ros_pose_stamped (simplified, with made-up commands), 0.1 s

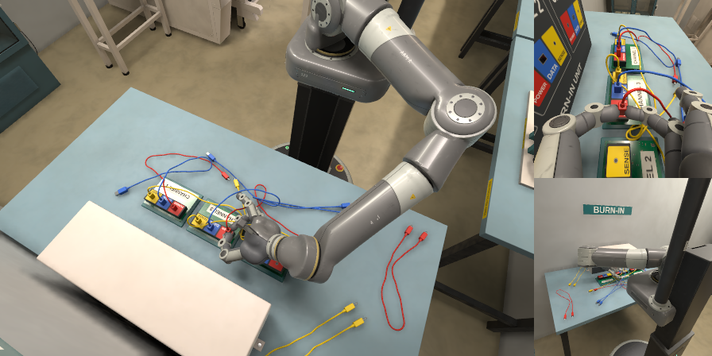R 587 -58 80, -8 -80 -60, -100 8 2, 7, tips 0 -17 157, 30 95 176, 0 13 160, -30 95 176. Base. Camera 778 136 839, -44 -20 -87, -43 90 1
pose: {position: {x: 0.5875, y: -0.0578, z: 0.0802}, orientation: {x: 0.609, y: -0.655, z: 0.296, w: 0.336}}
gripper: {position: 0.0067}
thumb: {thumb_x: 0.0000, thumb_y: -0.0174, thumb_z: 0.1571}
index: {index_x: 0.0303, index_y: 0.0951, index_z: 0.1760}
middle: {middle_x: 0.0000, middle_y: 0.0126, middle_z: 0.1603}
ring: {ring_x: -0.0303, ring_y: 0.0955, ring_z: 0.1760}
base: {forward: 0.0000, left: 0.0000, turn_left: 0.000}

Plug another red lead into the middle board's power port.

pose: {position: {x: 0.5941, y: -0.0715, z: 0.0741}, orientation: {x: 0.609, y: -0.654, z: 0.298, w: 0.336}}
gripper: {position: 0.0000}
thumb: {thumb_x: 0.0000, thumb_y: -0.0086, thumb_z: 0.1523}
index: {index_x: 0.0303, index_y: 0.0953, index_z: 0.1759}
middle: {middle_x: 0.0000, middle_y: -0.0029, middle_z: 0.1516}
ring: {ring_x: -0.0303, ring_y: 0.0957, ring_z: 0.1755}
